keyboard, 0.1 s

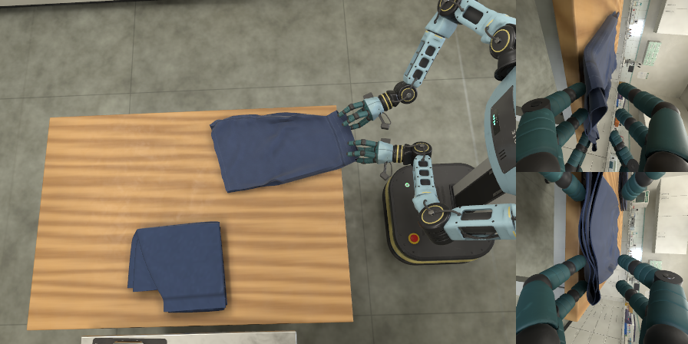R 224 1580 669, -90 24 -35, -24 -97 -6, 36, tips 18 -26 131, 19 26 131, -19 26 131, -19 -26 131. L 242 1580 560, -97 19 15, -20 -98 -4, 36, tips 19 26 131, 19 -26 131, -19 -26 131, -19 26 131. Base. Camera 2420, -5 95 30, 100 5 0

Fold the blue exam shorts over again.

R> a1 r1 L> a1 r1
